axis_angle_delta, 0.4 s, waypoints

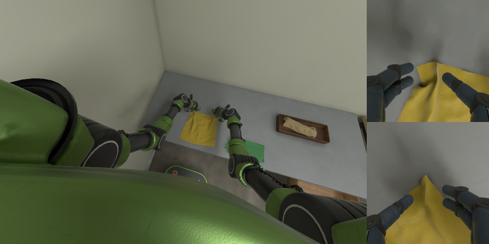R 624 -92 865, 27 0 -96, -44 -89 -13, 44, tips 0 -31 146, 12 30 147, -12 30 147. L 617 113 866, 26 0 -96, 23 -97 6, 44, tips 0 31 146, 12 -30 147, -12 -30 147. Base. Head 18 66. Camera 91 18 1804, 39 13 -91, 30 -95 0

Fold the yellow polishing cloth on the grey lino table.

right position: -3.2 0.0 0.9; rotation: -0.22 0.09 0.97 27.3; gripper: 4.5; thumb: 0.0 0.0 0.0; index: 0.0 0.0 0.0; middle: 0.0 0.0 0.0
left position: -3.1 0.0 1.0; rotation: 0.22 0.12 -0.97 22.6; gripper: 4.4; thumb: 0.0 0.0 0.0; index: 0.0 0.0 0.0; middle: 0.0 -0.1 0.0
base: 0.0 0.0 0.0
